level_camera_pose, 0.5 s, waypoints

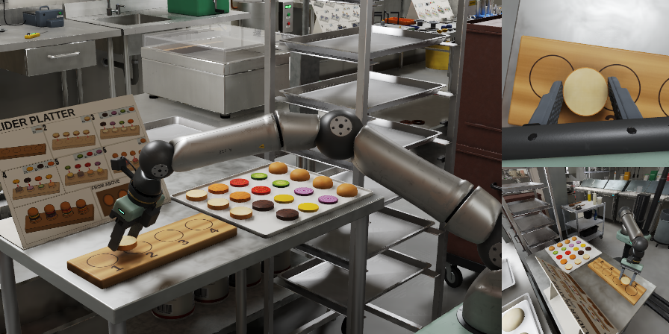R -274 667 1480, -40 88 25, 53 0 85, 52. Camera 725, 0 32 95, 100 0 0
R432667620460588525553500585052

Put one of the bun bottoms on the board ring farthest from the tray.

R421671613460588525552500585051
